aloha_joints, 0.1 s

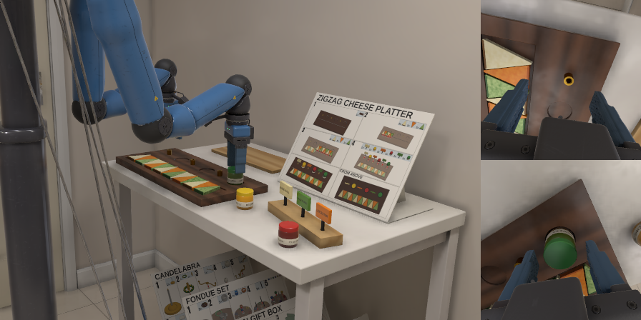R joints -32 14 93 0 -107 32, 450 19 75, 0 0 -100, 0 -100 0, 66. L joints 34 -10 123 0 -113 76, 312 371 85, 0 -1 -100, 94 34 0, 85. Torso joints 782. Base. Camera -23 -1486 520, 30 92 -26, 95 -30 2
[0.596, -0.180, 2.142, 0.008, -1.964, 1.328, 0.90, -0.565, 0.241, 1.622, 0.001, -1.862, 0.565, 0.70, 0.782, 0.000, 0.000, 0.000]

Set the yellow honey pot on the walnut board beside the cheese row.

[0.796, -0.141, 2.118, -0.003, -1.975, 1.122, 0.90, -0.538, 0.220, 1.706, 0.001, -1.927, 0.539, 0.70, 0.782, 0.000, 0.000, 0.000]
